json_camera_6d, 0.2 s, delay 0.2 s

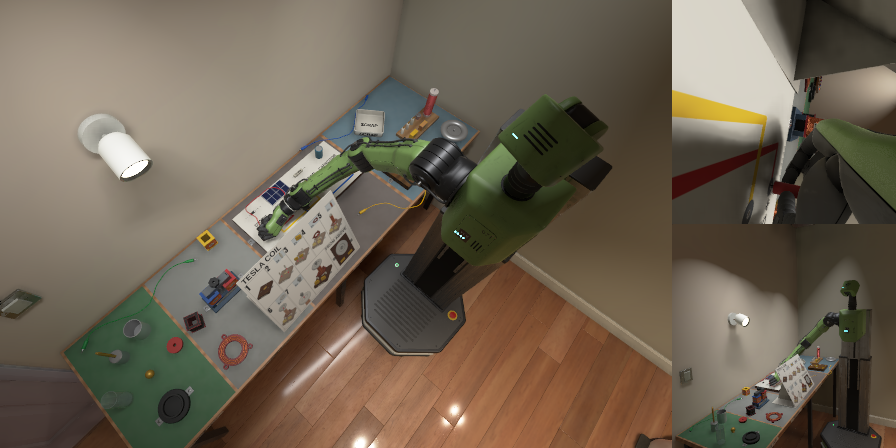R -295 21 1321, -85 15 50, -10 89 -44, 0, tips 16 36 105, 19 56 107, 7 45 63, -10 43 56. Base. Camera 1238, 1 -44 -90
{"arm": {"position": [-0.295, 0.021, 1.321], "rotation": [0.509, 0.430, 0.746, -0.102, 0.890, -0.444], "gripper": 0.000, "thumb": [0.016, 0.036, 0.105], "index": [0.019, 0.056, 0.107], "middle": [0.007, 0.045, 0.063], "ring": [-0.010, 0.043, 0.056]}, "base": [0.000, 0.000, 0.000]}

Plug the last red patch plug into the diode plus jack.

{"arm": {"position": [-0.293, 0.019, 1.335], "rotation": [0.513, 0.426, 0.745, -0.112, 0.894, -0.434], "gripper": 0.000, "thumb": [0.020, 0.055, 0.094], "index": [0.023, 0.037, 0.094], "middle": [0.007, 0.045, 0.063], "ring": [-0.010, 0.044, 0.056]}, "base": [0.000, 0.000, 0.000]}
